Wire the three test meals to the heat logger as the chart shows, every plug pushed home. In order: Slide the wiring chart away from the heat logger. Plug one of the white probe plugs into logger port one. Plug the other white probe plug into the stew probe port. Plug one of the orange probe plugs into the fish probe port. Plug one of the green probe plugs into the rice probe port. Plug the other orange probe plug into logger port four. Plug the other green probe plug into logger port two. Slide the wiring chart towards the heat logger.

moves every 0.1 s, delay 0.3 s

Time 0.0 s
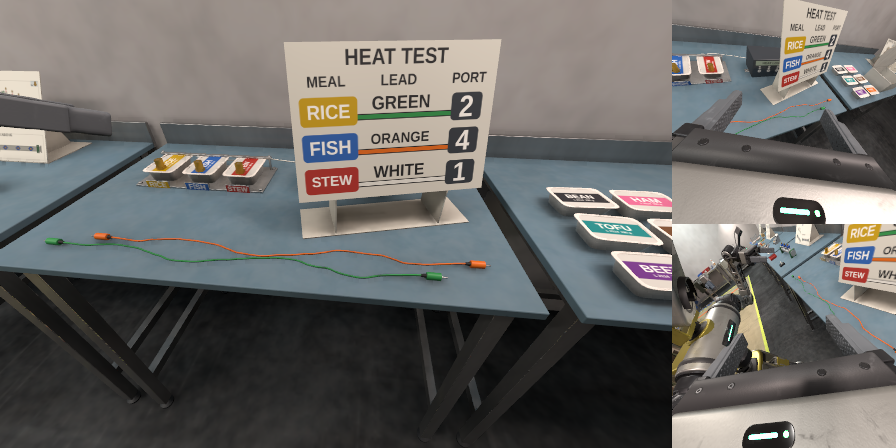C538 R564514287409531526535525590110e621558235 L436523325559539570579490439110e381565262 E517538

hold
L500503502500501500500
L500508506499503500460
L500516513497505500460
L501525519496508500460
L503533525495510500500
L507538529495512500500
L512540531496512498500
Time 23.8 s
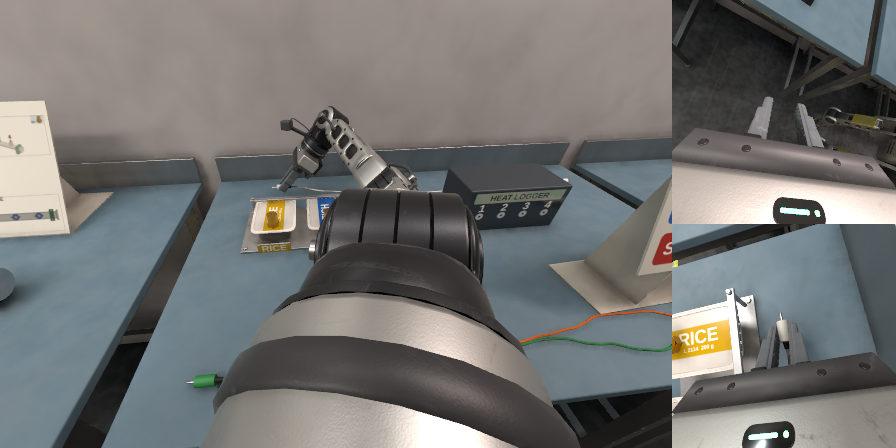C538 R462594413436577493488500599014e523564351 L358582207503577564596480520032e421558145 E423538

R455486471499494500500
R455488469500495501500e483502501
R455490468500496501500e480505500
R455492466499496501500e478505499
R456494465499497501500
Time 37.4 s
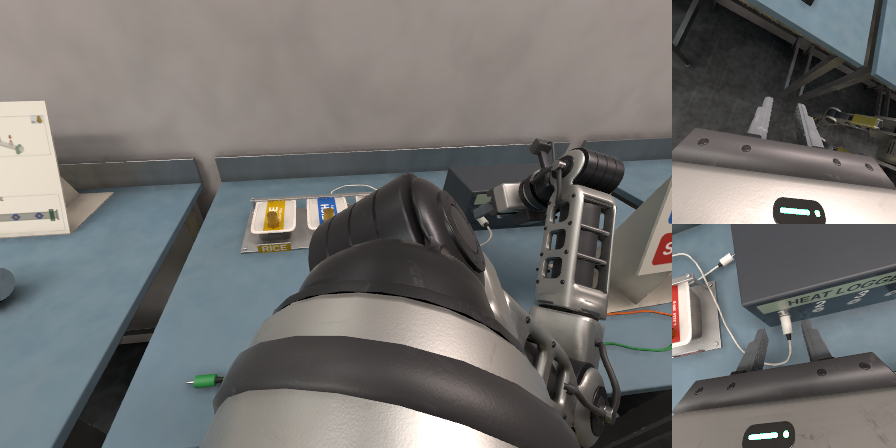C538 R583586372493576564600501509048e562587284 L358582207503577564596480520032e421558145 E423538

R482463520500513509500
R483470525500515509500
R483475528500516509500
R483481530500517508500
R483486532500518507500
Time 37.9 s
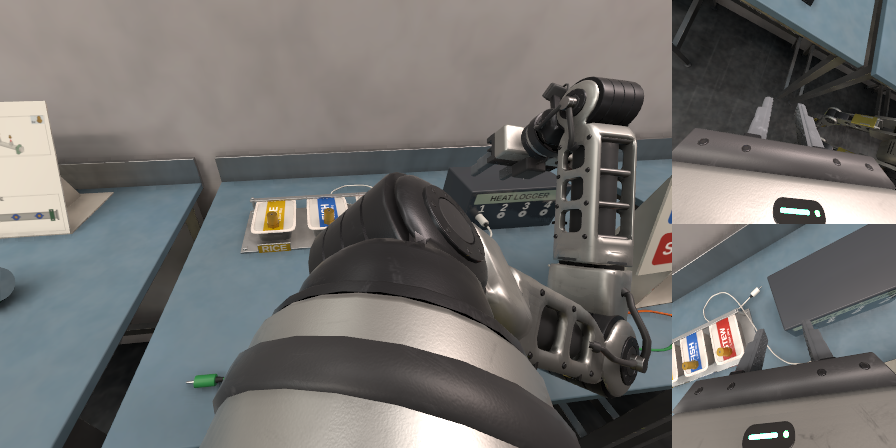C538 R576563377493575565599514494049e571576294 L358582207503577564596480520032e421558145 E423538

R482489534500518507500e492489535
R480492536500517506500e486492539
R479494537499518505500e483490540
R477496538499518505500
R476499539498518503500
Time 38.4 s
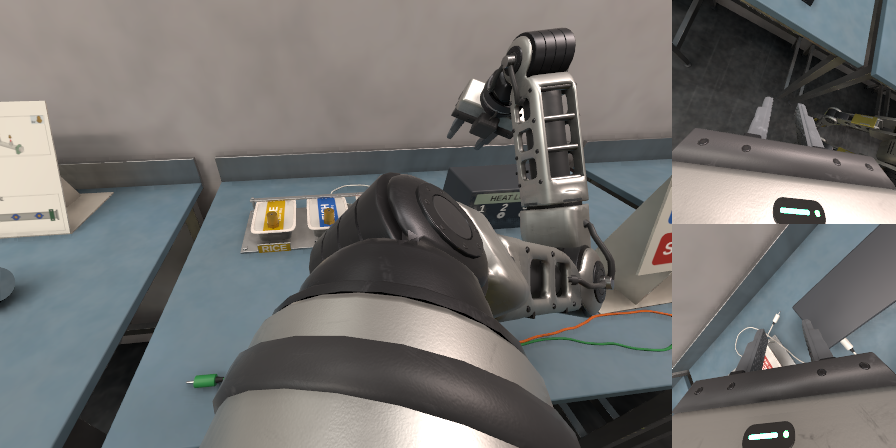C538 R566554394503575566588528463049e570568312 L358582207503577564596480520032e421558146 E423538

R475502539496518502500
R474505538495518500500
R474509535495517499500
R477514530494517497500
R480518525493517496500
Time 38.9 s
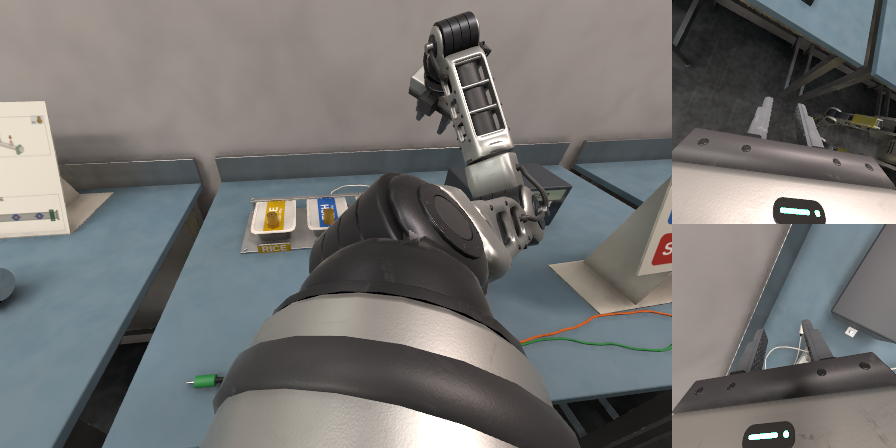C538 R554552415519579559569532435049e560559333 L358582207503577564596480520032e421558145 E423538

R485522518493516494500
R489526510493515494500
R495530502493515494500
R499533495493516493500
R504537489494516493500
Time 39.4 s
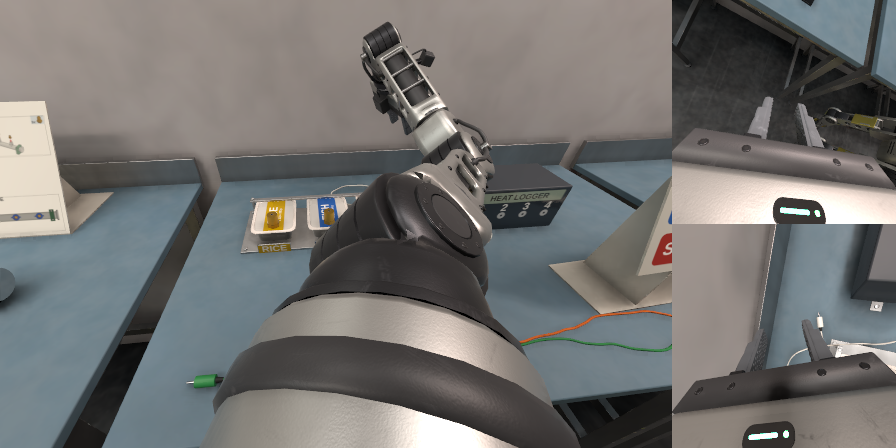C538 R542560430540583539546519413049e545547349 L358582207503577564596480520032e421558145 E423538

R508539484495516494500
R510537482496514495500
R509533483497512496500
R507524487498509497500
R505515492498505498500
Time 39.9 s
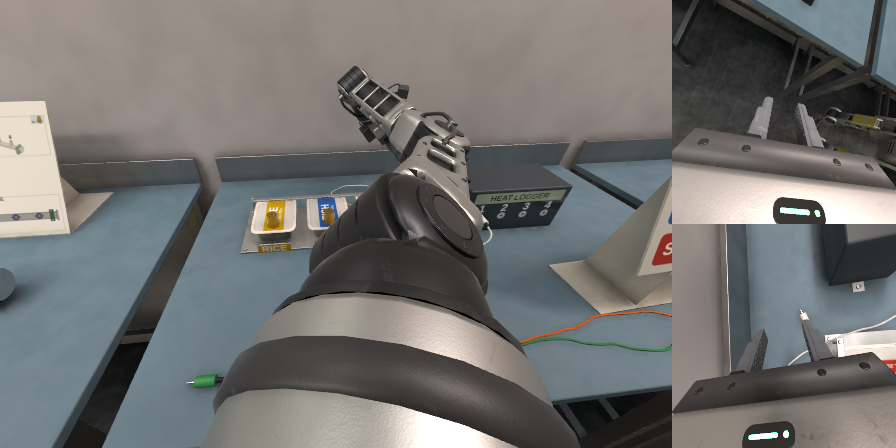C538 R543579427559579515519504402049e538544353 L358582207503577564596480520032e421558145 E423538

R502507496499502500500
hold
hold
R500499500500500500500
R501500500
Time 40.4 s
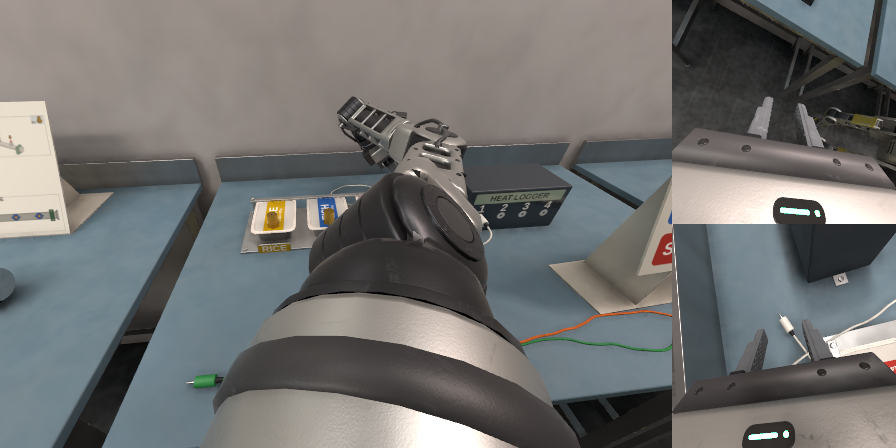C538 R546591421565576503505500400049e538546352 L358582207503577564596480520032e421558145 E423538

R502503500
R504507501500500500491
R507513501
R510517501500500500493
R510520501
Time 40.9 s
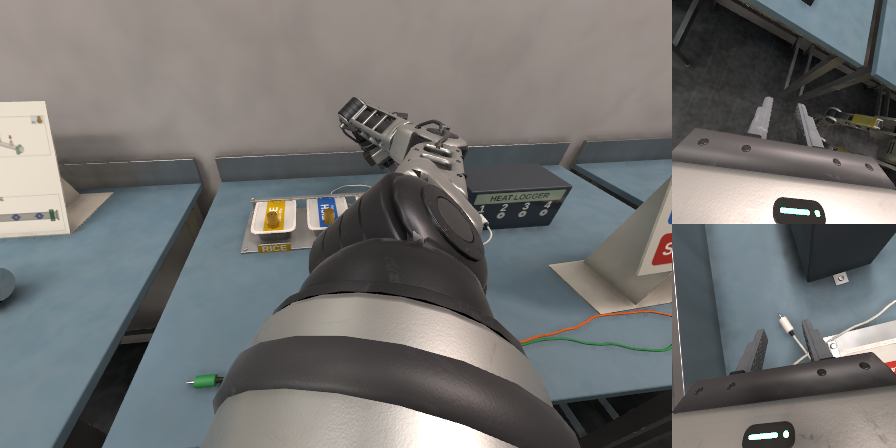C538 R547591421564577503505500400049e538547352 L358582207503577564596480520032e421558145 E423538

R508520501
R505516501
R503513501
R502509500
R501505500
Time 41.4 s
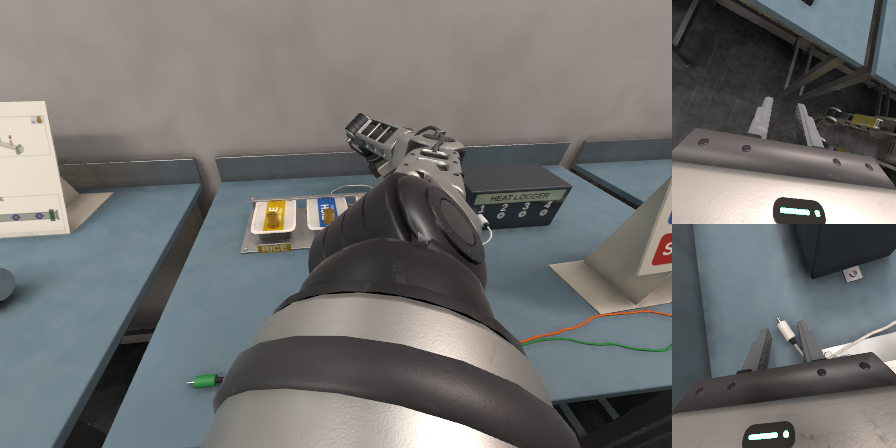C538 R551601421564576503505500400038e538549352 L358582207503577564596480520032e421558145 E423538

hold
hold
R500500500500500500463
hold
hold
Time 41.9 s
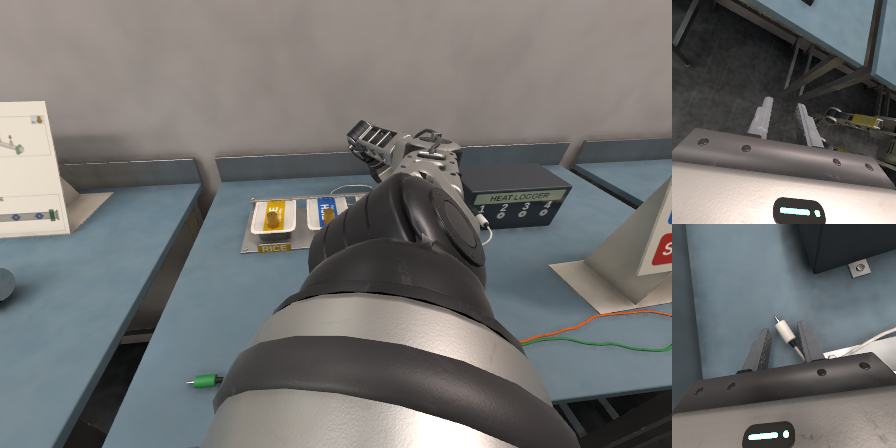C538 R552604421564577503505500400038e538550352 L358582207503577564596480520032e421558145 E423538

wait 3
R500497500
R500492501
R499486502501500501500
R498481503503500501500
R496479505506499503500
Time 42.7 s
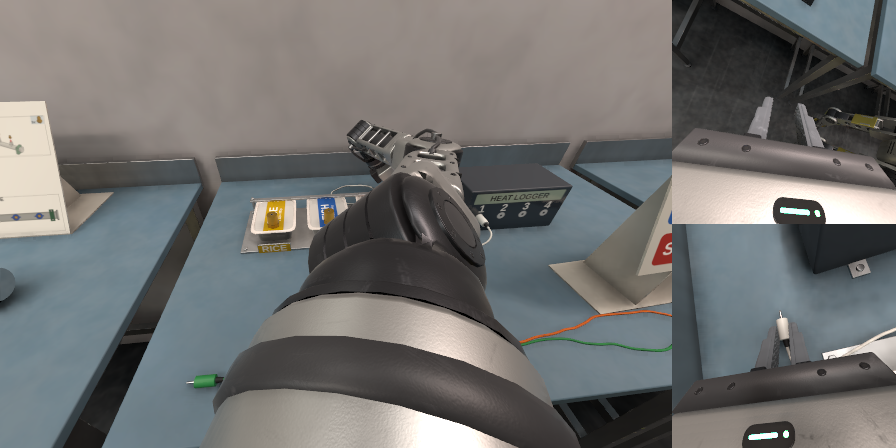C538 R552604421564577503505500400015e538549352 L358582207503577564596480520032e421558145 E423538

R495479508509498505500
R494481511512498507500
R493484513515498508500
R493486512516498509500
R494486510516497510500
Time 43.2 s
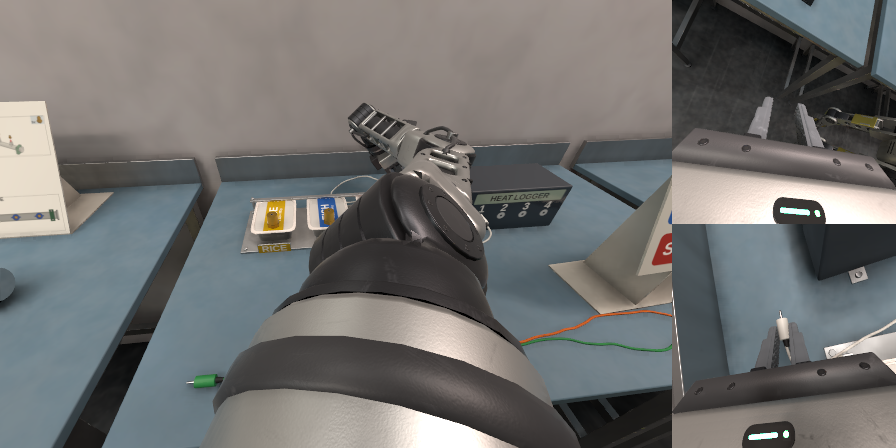C538 R550594424560579511506509401015e542549350 L358582207503577564596480520032e421558145 E423538

R494485507516497510500
R495485505516497510500e518510485
R496485503515497510500
R498485501515496511500
R499484499516496511500
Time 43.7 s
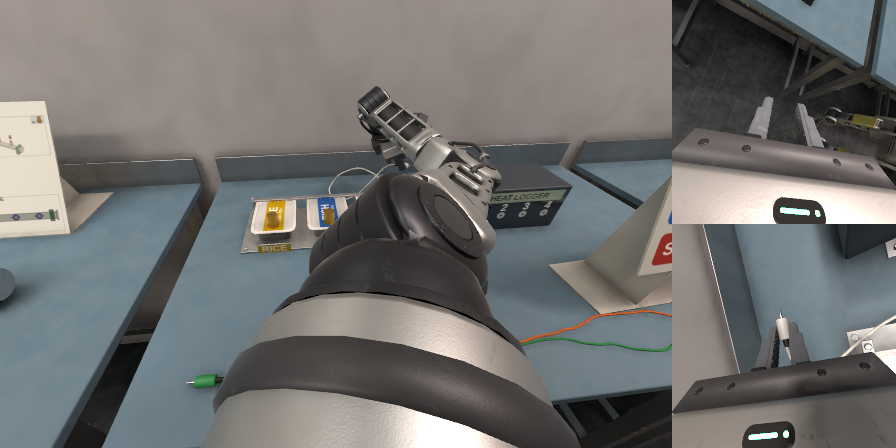C538 R547586429545581537506538408015e550554344 L358582207503577564596480520032e421558145 E423538

R500484497516496510500
R500482496515496510500
R501481495514495511500
R502480493514495511500
R503479491515495511500
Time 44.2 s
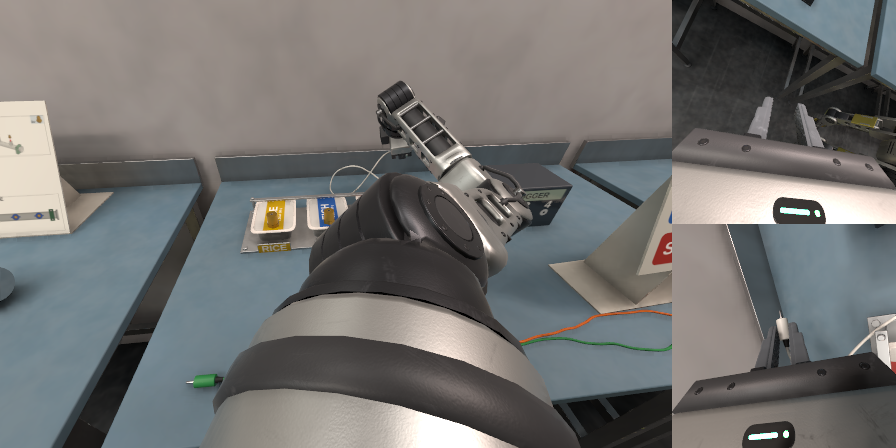C538 R546577429526574562502564423015e559561333 L358582207503577564596480520032e421558145 E423538

R504478489515494511500
R505479485514493511500
R507481479512493512500
R509484472511493513500e505518467
R511487465508492514500
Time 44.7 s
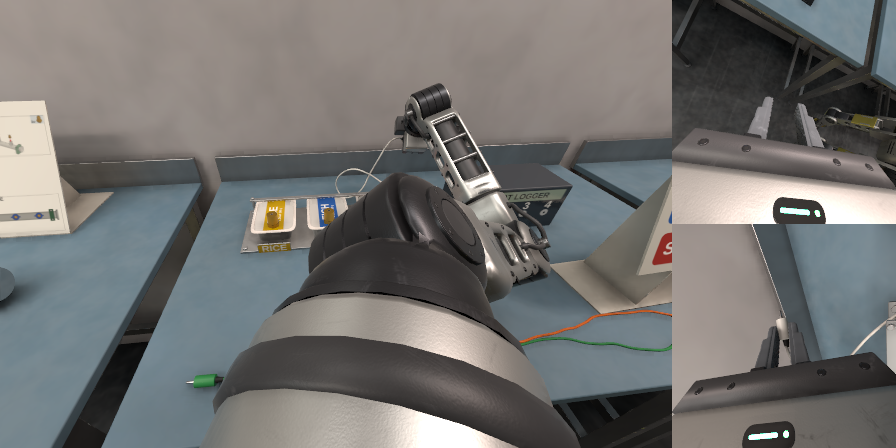C538 R547567426508559581494581441015e562572321 L358582207503577564596480520032e421558145 E423538

R513489460505492515500
R513489458500492515500
R513491459495493515500
R509494465491495514500
R504498472488496513500
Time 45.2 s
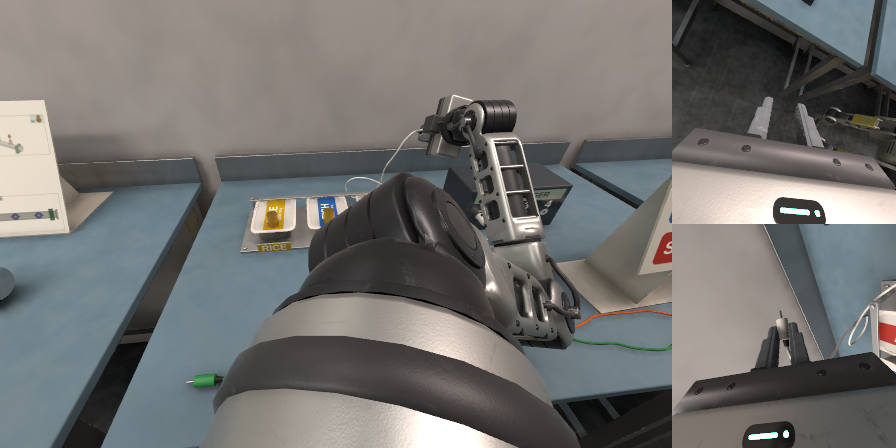C538 R552557409482540590478588457015e564581303 L358582207503577564596480520032e421558145 E423538

R497503480485497512500
R491507487484499511500
R485511491484500511500
R481514493484501511500
R479514494484502511500
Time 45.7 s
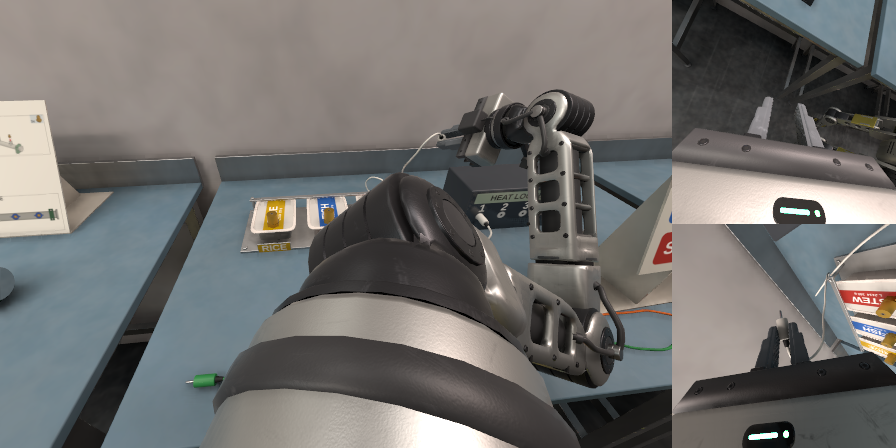C538 R556554391464547581462571441015e568578295 L358582207503577564596480520032e421558146 E423538

R478515493485503511500
R476515491485503512500
R475516489485503512500
R475516488486504512500
R475516488487505512500
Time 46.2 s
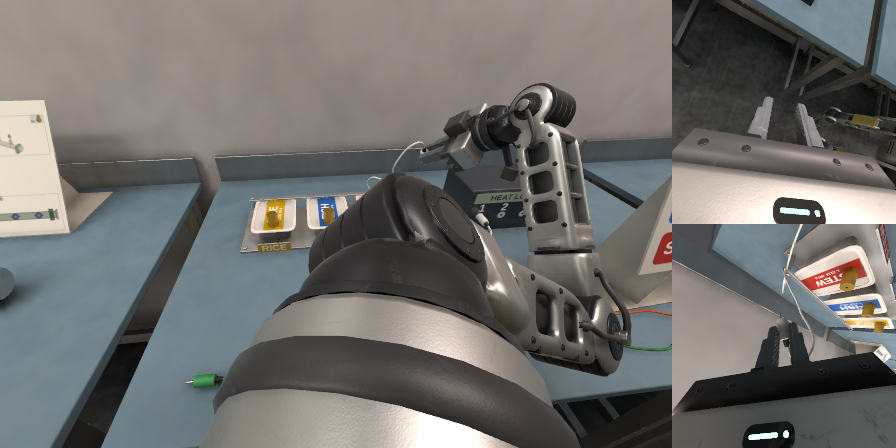C538 R546561387455560566447542426015e569576297 L358582207503577564596480520032e421558145 E423538

R476514489488504511500
R479512490490504509500
R485509492493503506500
R491506495495502504500
hold
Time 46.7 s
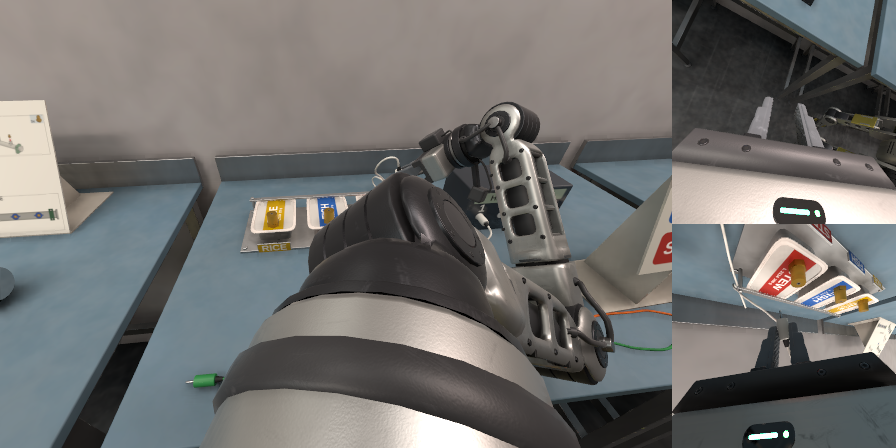C538 R532570381445564554436510424015e567580296 L358582207503577564596480520032e421558145 E423538

hold
R500500500
hold
hold
R500504500
R499508500
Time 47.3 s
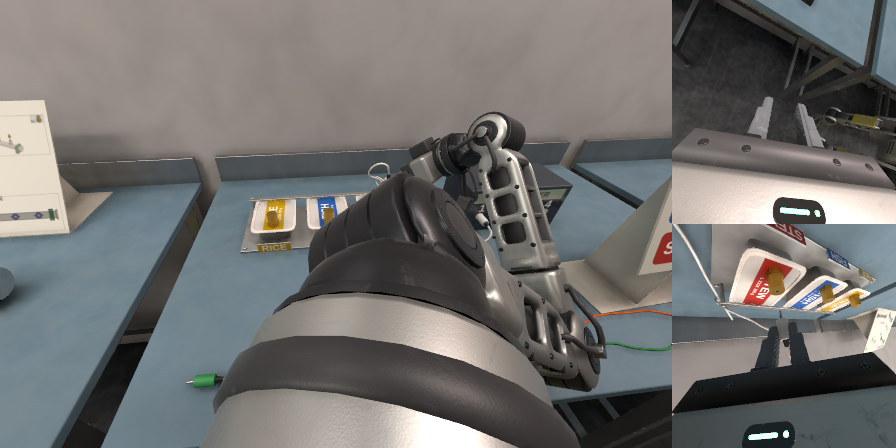C538 R527572379443564551433499426015e565582295 L358582207503577564596480520032e421558145 E423538

R499512500
R499514500
R500513500
R500510500
R500509500
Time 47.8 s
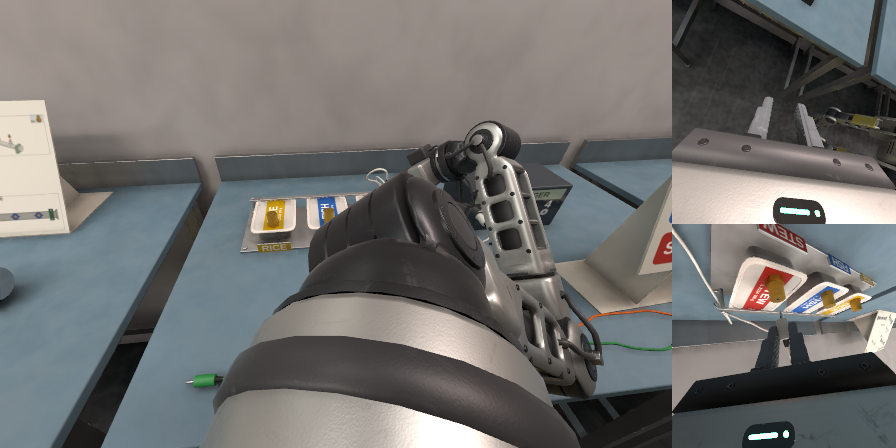C538 R527576379443564551433499426015e564584293 L358582207503577564596480520032e421558145 E423538

R500509500
R500507500
R500506501
R500504501e496503501
hold
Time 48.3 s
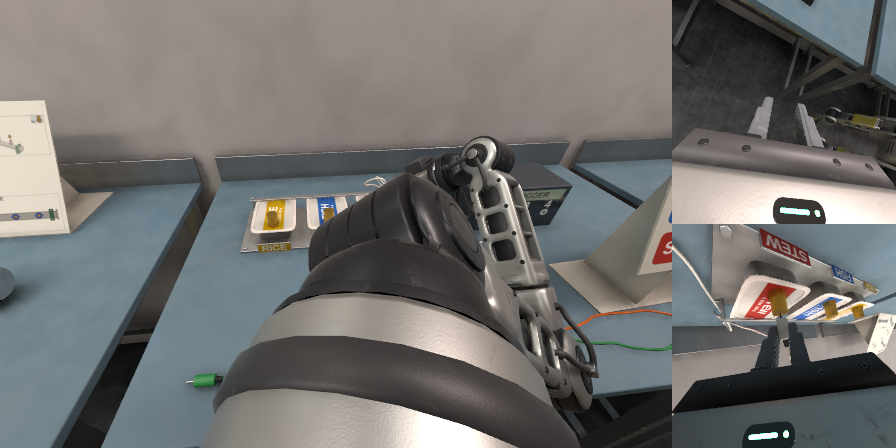C538 R527581379443564552433500426015e562586291 L358582207503577564596480520032e421558146 E423538

R500503501499500500500
hold
hold
R499505500
R499507500
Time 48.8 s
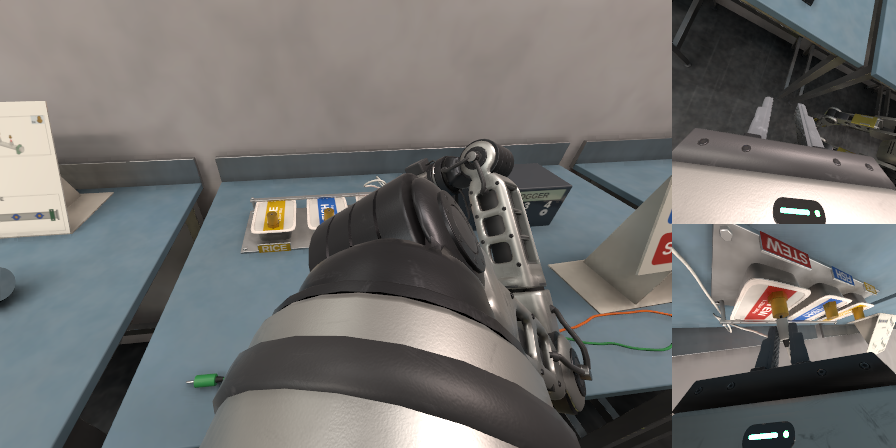C538 R527582379442564551433499426015e561587291 L358582207503577564596480520032e421558146 E423538

R499509500
R499511500
R500512500
R499512500
R499513500
R499515500
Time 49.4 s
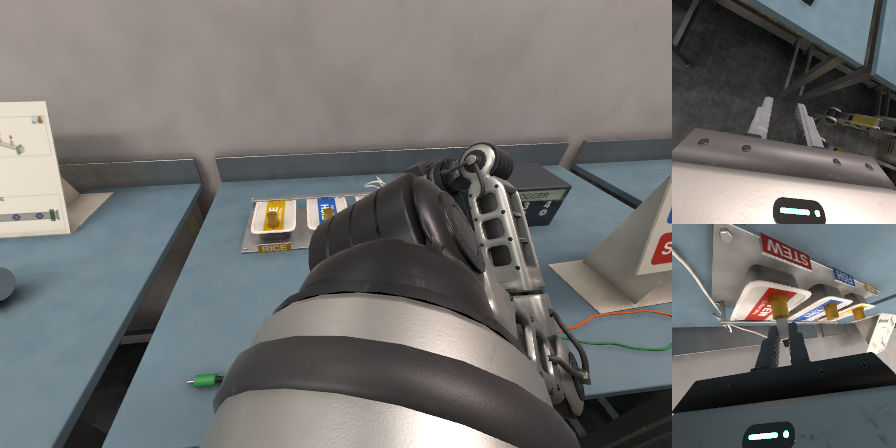C538 R527583379442563552433500426015e560588290 L358582207503577564596480520032e421558146 E423538

hold
R499514500
R499508500
R499502500
R499500500
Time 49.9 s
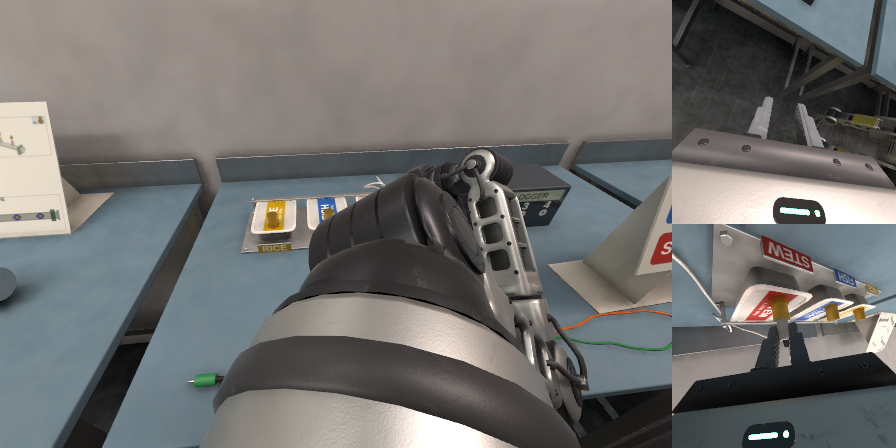C538 R527584379442561554433501426015e560589289 L358583208503577564596480520032e421558146 E423538

R499499500
hold
hold
R499504499
R499509499
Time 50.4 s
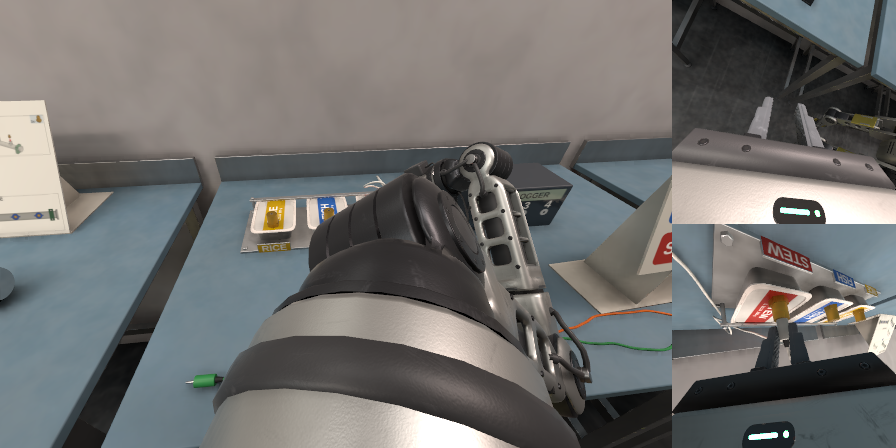C538 R527583379443564551433499426015e561588290 L358582207503577564596480520032e421558145 E423538

R499510499
hold
R499507500
R499504500
R499503500
